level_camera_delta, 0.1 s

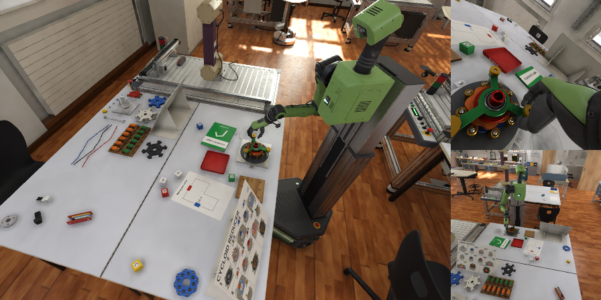R 225 977 1011, -1 100 0, -100 -1 6, 29, tips 18 29 123, 24 69 125, 7 77 127, -10 40 66. Base. Camera 1789, 2 74 67, 100 -3 0

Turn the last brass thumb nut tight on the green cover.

R519502529500507499499t498496501i500500500m499492498r500500500 B500500501
